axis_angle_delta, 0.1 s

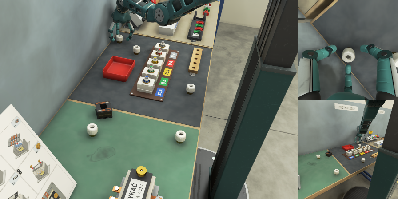R 531 -384 33, 7 0 -100, -45 89 -3, 71, tips 0 -44 152, 38 22 152, -38 22 152. Base. Camera 178 975 749, 10 -78 -62, -98 -18 8

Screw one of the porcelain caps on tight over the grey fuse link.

position: 0.0 0.0 0.0; gripper: 5.1; thumb: 0.0 1.1 0.0; index: -1.0 -0.6 0.0; middle: 1.0 -0.6 0.0
base: 0.0 0.0 0.0
